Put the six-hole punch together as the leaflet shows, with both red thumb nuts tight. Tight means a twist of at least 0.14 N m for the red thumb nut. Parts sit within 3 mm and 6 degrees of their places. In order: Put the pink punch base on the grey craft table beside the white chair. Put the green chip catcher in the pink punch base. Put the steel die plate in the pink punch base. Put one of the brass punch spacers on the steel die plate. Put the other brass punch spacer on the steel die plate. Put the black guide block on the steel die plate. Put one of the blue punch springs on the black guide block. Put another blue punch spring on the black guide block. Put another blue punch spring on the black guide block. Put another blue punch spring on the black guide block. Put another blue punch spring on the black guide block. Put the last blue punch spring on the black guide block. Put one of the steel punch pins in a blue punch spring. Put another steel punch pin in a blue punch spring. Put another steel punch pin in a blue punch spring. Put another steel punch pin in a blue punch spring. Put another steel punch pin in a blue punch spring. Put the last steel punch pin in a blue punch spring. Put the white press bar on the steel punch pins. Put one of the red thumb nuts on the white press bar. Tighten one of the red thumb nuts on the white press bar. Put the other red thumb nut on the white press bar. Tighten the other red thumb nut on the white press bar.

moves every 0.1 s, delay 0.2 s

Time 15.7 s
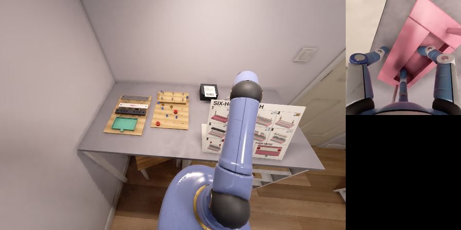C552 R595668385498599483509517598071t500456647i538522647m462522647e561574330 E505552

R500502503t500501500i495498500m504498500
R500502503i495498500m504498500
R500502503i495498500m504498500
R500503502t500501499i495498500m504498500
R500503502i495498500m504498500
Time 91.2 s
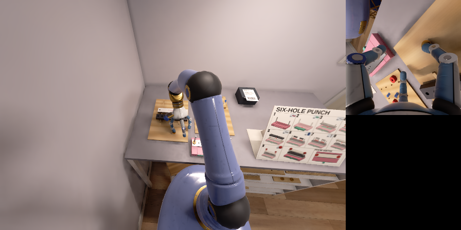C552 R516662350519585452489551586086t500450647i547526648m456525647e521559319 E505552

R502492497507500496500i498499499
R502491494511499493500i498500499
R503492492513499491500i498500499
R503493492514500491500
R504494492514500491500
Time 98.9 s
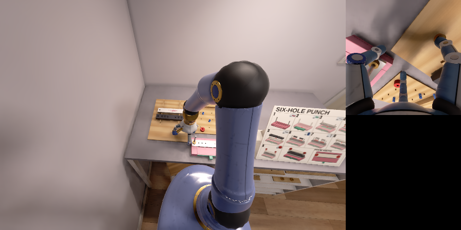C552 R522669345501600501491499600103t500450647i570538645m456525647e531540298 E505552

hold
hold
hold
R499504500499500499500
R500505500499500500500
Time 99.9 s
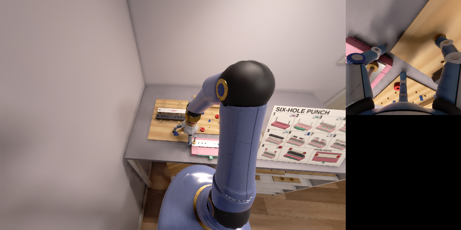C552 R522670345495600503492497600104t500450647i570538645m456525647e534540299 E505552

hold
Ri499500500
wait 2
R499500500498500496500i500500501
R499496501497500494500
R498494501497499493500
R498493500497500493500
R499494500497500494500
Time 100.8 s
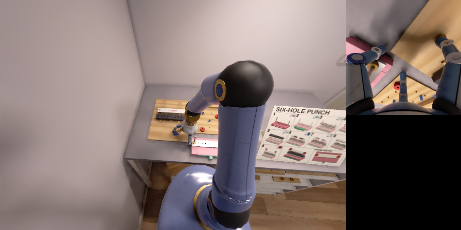C552 R522669345499600501492499600104t500450647i570538645m456525647e531540298 E505552

R500496501498500496500
hold
R500500500500500499500
hold
hold
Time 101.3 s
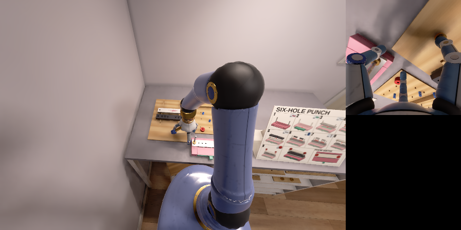C552 R522667345506600497492503600104t500450647i571538645m456525647e529540297 E505552

hold
Rt500494500i493499502
Rt500496500i488496502
Ri486494501
Ri488494501
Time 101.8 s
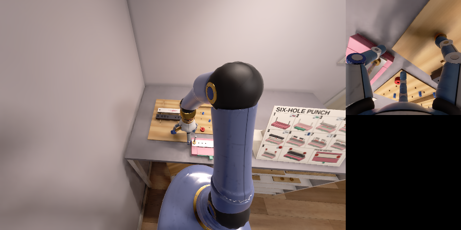C552 R522667345507600498492503600105t500447647i568538646m456525647e529540297 E505552

Ri489494500
Ri489494500
Rt500495500i489494500
Rt500500499i496498501m505498500
Rt500512499i486492500m517491498
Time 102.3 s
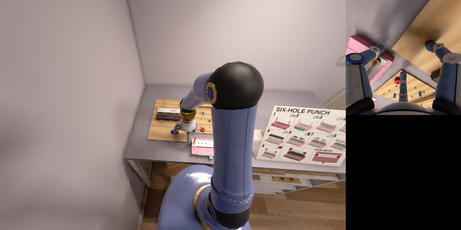C552 R522667344507600498492503600092t500446647i550529646m456525647e529540297 E505552

Rt500526496i474485495m529484492
Rt500529494i467481490m529483489
Rt500493501i509505500m484509502
Ri523513504
Rt500482503i529517504
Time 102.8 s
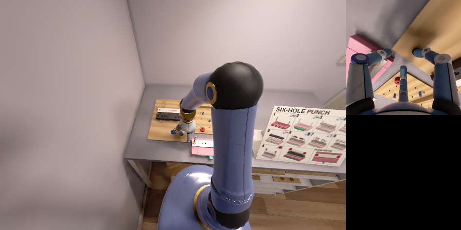C552 R522667344507600497492503600031t500471642i521512641m485509639e529540297 E505552

Ri519511501
R500499500499500499500i511506499
R499498500498500496500i505503499m499500500
R498496501496500492500i500500499
R497495501494500489500i497498500
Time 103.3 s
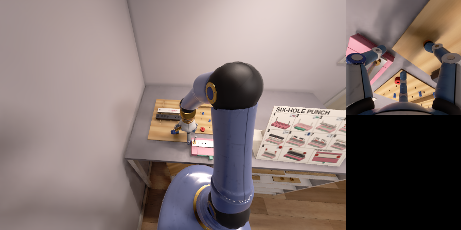C552 R522667344508600496492504600091t500450647i553531646m457525646e528540298 E505552

R497495501494500487500i495497500
R497495501494500487500i494497501
R497495501494500487500i493496501
R496496502494500487500i494496501
R496496502495500487500i494497500
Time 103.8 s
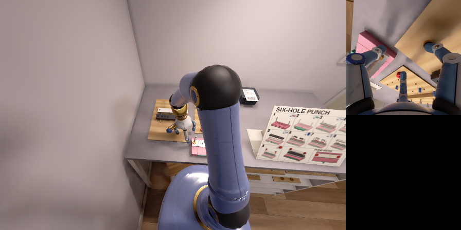C552 R521664345528595487494516599088t500450647i549528646m457525646e519545301 E505552

R498498501497500492500i496498500
Ri497499500
Ri498499500
hold
hold
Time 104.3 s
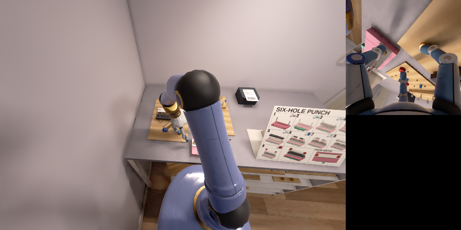C552 R521662345541589481497522597083t500450647i542525647m457525646e514548304 E505552

R498498500497500495500
R496497501495500491500i501500500
R495497502495500489500
R497497501496500490500
R498498501497500494500
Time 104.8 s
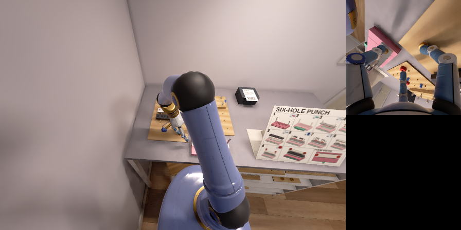C552 R520661346548584477499527596083t500450647i542524647m457525646e509552306 E505552

Ri501501500
hold
Ri502501500
R500500500500500499500
R499499500498500495500i502501500
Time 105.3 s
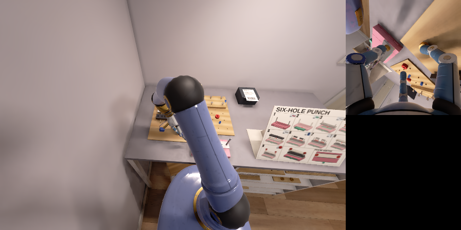C552 R519660346554580474501530595083t500450647i542524647m457525646e507554308 E505552

R497497501496500491500
R496497502496500490500
R496498501496500492500i501501500
R498499500498500495500
R500500500499500498500
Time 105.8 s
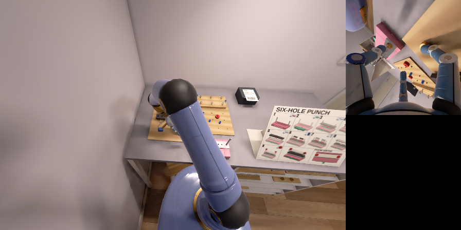C552 R518659346563571470505535594084t500450647i544525647m457525646e502560310 E505552

hold
hold
hold
hold
R501500500
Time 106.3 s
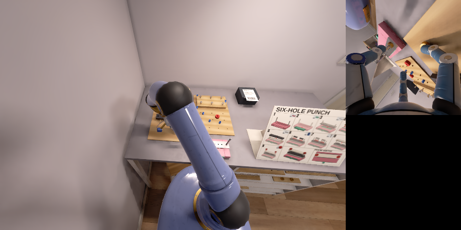C552 R518659346565569469506536593084t500450647i544525647m457525646e501561311 E505552

hold
hold
hold
R501502500
hold
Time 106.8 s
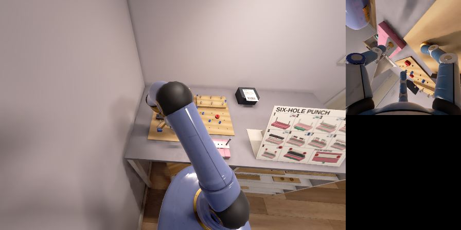C552 R518659346565569469506536593084t500450647i544525647m457525646e501561311 E505552

R500502500i500501500
Ri501501500
hold
hold
R501495500i503502500
R501489500i503502501
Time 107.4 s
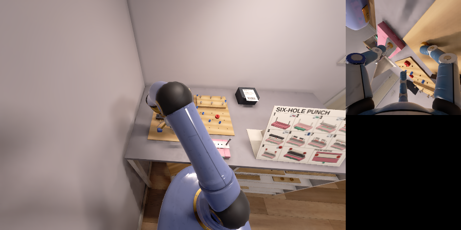C552 R518659347565569469506536593083t500450647i542524646m457525646e501561311 E505552

R500486500
R500488500i499500500
R500493500i499499500
hold
hold
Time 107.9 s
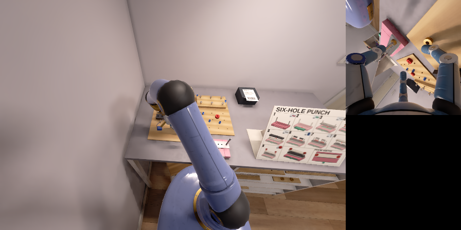C552 R518654347565569469506536593085t500450647i544526647m457525646e503558309 E505552

hold
R499502501505506504500t500506500i495497500m505497500
R498503502510514509500t500511495i491495495m510495494
R497504503513519513500t500512492i490494492m511494492
R496505503515521515500t500511489i490494488m510494488
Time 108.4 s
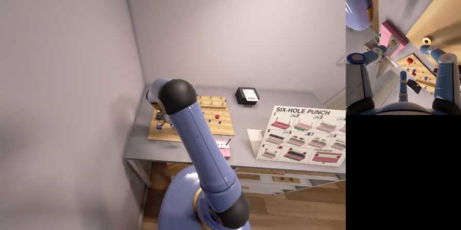C552 R517655347558575468513530595073t500456645i539523646m462522645e505556308 E505552

R497505503517523516500t500512491i490494490m510494491
R497505502517523516500i490494494m510494495
R497505502516523516500i490495497m509495498
R497505502516523516500t500502499i495497499m505497499
R497506502516521514500t500503499i495497500m504498500
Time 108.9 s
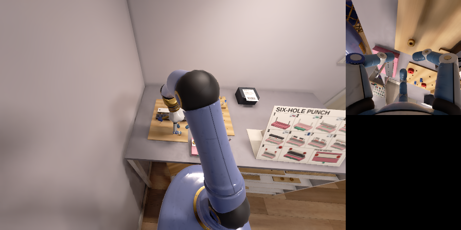C552 R514659348522595477546510588037t500472633i523513633m478513633e516547303 E505552

R498508501515519512500t500505499
R499509500512514508500t500503500i500500499m501500500
R500508500509510504500t500504499i497499498m503498498
R499505499505505502500t500503500i499500500m501500500
Rt500501500i497498500m503498499
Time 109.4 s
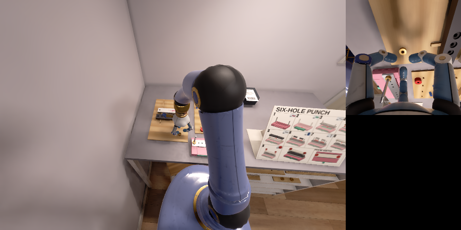C552 R513663350501600498570501571027t500477632i519511632m482511632e522541296 E505552

Rt500500501i501500501m499500501
R500500500500500500500
R500501500
R500508499
R500514498
R499517499
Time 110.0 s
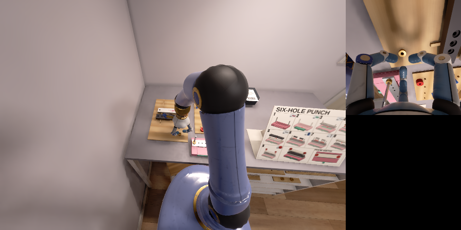C552 R512664349500600500571500570026t500478633i518510632m482510633e522541297 E505552

R500516499
R500512500
R500508500
R500504500
hold
